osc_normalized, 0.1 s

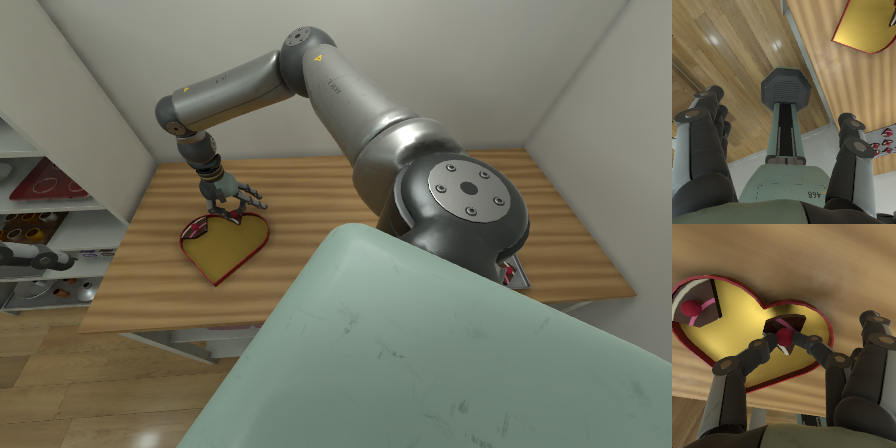R 589 -320 869, -2 0 -100, -57 -82 1, 14, tips 0 -16 145, 23 87 140, 0 16 147, -23 90 139. L 408 48 1225, 0 0 -100, 0 -100 0, 126, tips 0 76 145, 23 -74 147, 0 -74 147, -23 -74 147. Base. Head -60 54. Camera 92 -64 1466, 29 -50 -81, -87 -50 0

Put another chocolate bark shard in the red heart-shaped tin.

[0.004, 0.001, -0.023, 0.000, 0.000, 0.000, 1.00, 0.000, 0.000, 0.000, 0.000, 0.000, 0.000, 0.000, 0.000, 0.000, 0.000, 0.000, 0.000, 0.000, 0.000, 0.000, 0.000, 0.000, 0.000, -1.00, 0.000, 0.000, 0.000, 0.000, 0.000, 0.000, 0.000, 0.000, 0.000, 0.000, 0.000, 0.000, 0.000, 0.000, 0.000, 0.000, 0.000]
